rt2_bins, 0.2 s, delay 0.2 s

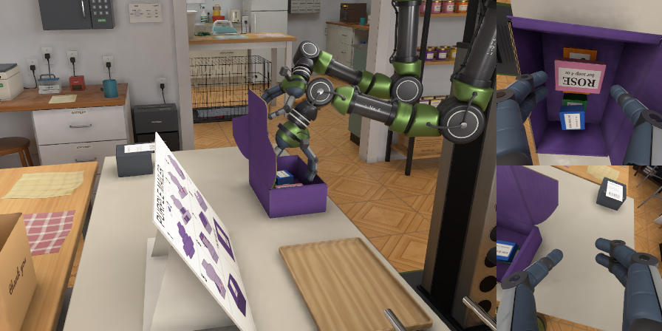R 509 -240 196, 79 8 -61, 30 -91 27, 44, tips 0 -32 146, 12 30 147, -12 30 147. L 519 48 83, 0 0 -100, 100 1 0, 86, tips 0 52 145, 12 -51 147, -12 -51 147. Base. Camera 876 1119 545, -20 -91 -36, -98 22 -1

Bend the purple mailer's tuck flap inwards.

0 128 128 142 128 128 128 165 128 128 128 128 128 128 128 128 128 129 128 142 128 128 128 81 128 128 128 128 128 128 128 128 128 128 128 128
